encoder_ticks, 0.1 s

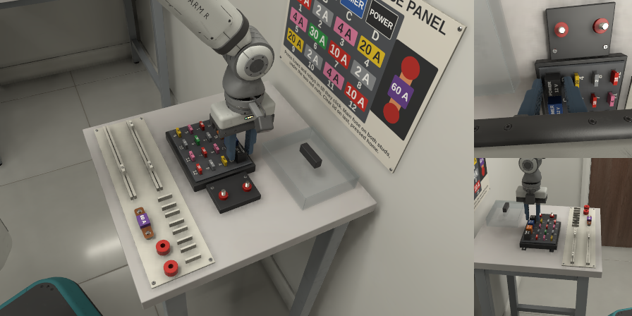R joints 23 42 97 0 41 86, 581 -223 46, 0 0 -100, -95 33 0, 30. Torso joints 485. Camera 153 -598 626, 51 46 -73, 70 -71 5
2313,2524,3154,2050,2513,3022,30,485

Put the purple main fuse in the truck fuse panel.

2313,2522,3153,2050,2516,3022,30,485
